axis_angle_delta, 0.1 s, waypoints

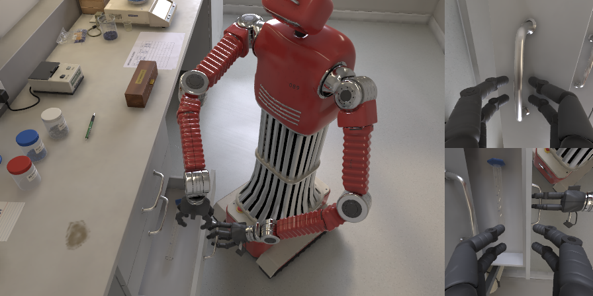R 577 91 707, 3 -10 -99, -70 70 -9, 46, tips 19 -31 147, 18 31 146, -18 31 147, -18 -31 147. L 497 84 503, 63 -68 -38, 26 -28 93, 32, tips 18 23 146, 18 -25 146, -18 -25 147, -18 25 147. Camera 927 678 1788, -43 -53 -73, -78 63 0

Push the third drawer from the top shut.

right position: 0.0 -0.1 0.0; gripper: 4.6; index: 0.0 0.0 0.0; middle: 0.0 0.0 0.0; ring: 0.0 0.0 0.0
left position: 6.5 -6.6 0.1; rotation: 0.17 0.93 0.32 0.2; gripper: 3.8; thumb: 0.0 0.6 0.2; index: 0.0 0.1 0.1; middle: 0.0 0.0 0.1; ring: 0.0 0.0 0.0
